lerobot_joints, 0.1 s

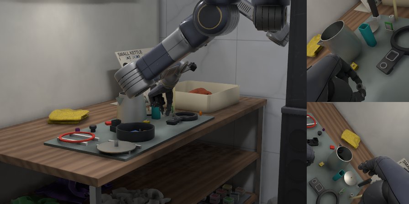R joints 76 78 -58 110 85 -87 6, 440 -299 331, 0 0 -100, 92 39 0, 96, tips 15 -12 123, 21 106 124, 4 106 125, -13 107 122, -28 104 102. L joints 6 53 -87 88 22 -68 71, 449 -122 78, -4 -14 -99, -95 31 -1, 2, tips 15 -35 123, 16 -60 124, 7 -45 62, -10 -43 56, -22 -42 51. Torso joints 674. Base. Camera -445 1311 456, 54 -82 -20, -83 -55 -1
{"right_j1.pos": 76.4, "right_j2.pos": 78.3, "right_j3.pos": -58.1, "right_j4.pos": 110.0, "right_j5.pos": 84.9, "right_j6.pos": -87.0, "right_j7.pos": 5.9, "right_grip.pos": 100, "right_thumb_x.pos": 15.0, "right_thumb_y.pos": -12.0, "right_thumb_z.pos": 123.1, "right_index_x.pos": 21.1, "right_index_y.pos": 105.7, "right_index_z.pos": 124.2, "right_middle_x.pos": 4.0, "right_middle_y.pos": 106.3, "right_middle_z.pos": 125.3, "right_ring_x.pos": -12.5, "right_ring_y.pos": 106.7, "right_ring_z.pos": 121.6, "right_little_x.pos": -28.1, "right_little_y.pos": 104.4, "right_little_z.pos": 102.2, "left_j1.pos": 6.5, "left_j2.pos": 53.3, "left_j3.pos": -87.4, "left_j4.pos": 87.8, "left_j5.pos": 21.8, "left_j6.pos": -67.6, "left_j7.pos": 70.9, "left_grip.pos": 2, "left_thumb_x.pos": 15.3, "left_thumb_y.pos": -35.3, "left_thumb_z.pos": 123.2, "left_index_x.pos": 15.7, "left_index_y.pos": -59.5, "left_index_z.pos": 124.4, "left_middle_x.pos": 6.6, "left_middle_y.pos": -44.7, "left_middle_z.pos": 62.3, "left_ring_x.pos": -10.1, "left_ring_y.pos": -42.6, "left_ring_z.pos": 55.8, "left_little_x.pos": -22.1, "left_little_y.pos": -42.1, "left_little_z.pos": 50.6, "t1.pos": 673.9, "forward.pos": 0.0, "left.pos": 0.0, "turn_left.pos": 0.0}

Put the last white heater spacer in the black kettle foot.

{"right_j1.pos": 76.4, "right_j2.pos": 78.3, "right_j3.pos": -58.1, "right_j4.pos": 110.0, "right_j5.pos": 84.9, "right_j6.pos": -87.0, "right_j7.pos": 5.9, "right_grip.pos": 100, "right_thumb_x.pos": 14.9, "right_thumb_y.pos": -12.0, "right_thumb_z.pos": 123.1, "right_index_x.pos": 21.1, "right_index_y.pos": 105.6, "right_index_z.pos": 124.3, "right_middle_x.pos": 3.9, "right_middle_y.pos": 106.3, "right_middle_z.pos": 125.3, "right_ring_x.pos": -12.6, "right_ring_y.pos": 106.7, "right_ring_z.pos": 121.6, "right_little_x.pos": -28.2, "right_little_y.pos": 104.3, "right_little_z.pos": 102.2, "left_j1.pos": 11.4, "left_j2.pos": 51.9, "left_j3.pos": -87.5, "left_j4.pos": 90.7, "left_j5.pos": 18.6, "left_j6.pos": -72.4, "left_j7.pos": 75.7, "left_grip.pos": 0, "left_thumb_x.pos": 16.3, "left_thumb_y.pos": -43.2, "left_thumb_z.pos": 120.7, "left_index_x.pos": 16.7, "left_index_y.pos": -51.6, "left_index_z.pos": 121.7, "left_middle_x.pos": 6.5, "left_middle_y.pos": -44.7, "left_middle_z.pos": 62.2, "left_ring_x.pos": -10.6, "left_ring_y.pos": -42.1, "left_ring_z.pos": 56.4, "left_little_x.pos": -21.4, "left_little_y.pos": -41.3, "left_little_z.pos": 51.2, "t1.pos": 673.6, "forward.pos": 0.0, "left.pos": 0.0, "turn_left.pos": 0.0}
